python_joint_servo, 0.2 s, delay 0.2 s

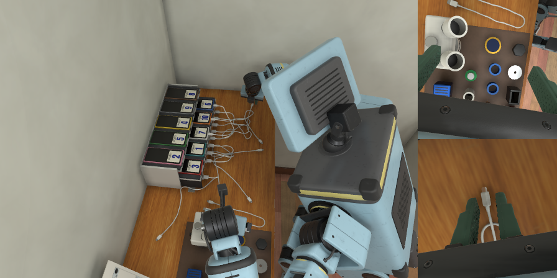R joints 112 55 -83 98 66 -101 122, 548 -397 40, 7 -37 -93, -99 -17 -1, 22. L joints 148 87 -76 125 129 -99 -26, 335 335 278, 11 -40 -91, -97 -25 0, 110. Torso joints 339. Base. Camera 181 655 1125, 33 -53 -78, -88 -48 -5
right.servo_j([1.958, 0.961, -1.456, 1.716, 1.146, -1.765, 2.125])
right.gripper.move(0.022)
left.servo_j([2.588, 1.514, -1.333, 2.177, 2.245, -1.736, -0.447])
left.gripper.move(0.110)
torso.move(0.339)
base.move(0.000, 0.000, 0.000)

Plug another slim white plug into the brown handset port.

right.servo_j([1.959, 0.896, -1.455, 1.624, 1.197, -1.824, 2.119])
right.gripper.move(0.017)
left.servo_j([2.587, 1.514, -1.334, 2.176, 2.244, -1.735, -0.449])
base.move(0.000, 0.000, 0.001)
